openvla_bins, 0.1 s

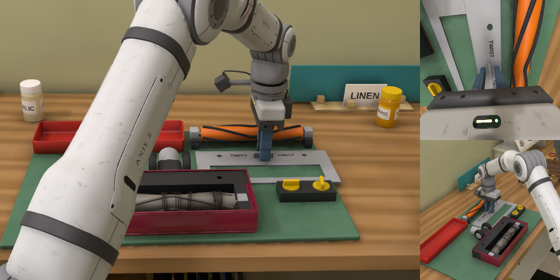R 105 22 1160, -3 88 48, -8 -48 88, 20. Base. Camera 587, 3 -88 -47

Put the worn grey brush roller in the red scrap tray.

128 125 127 128 128 128 47 128 128 128
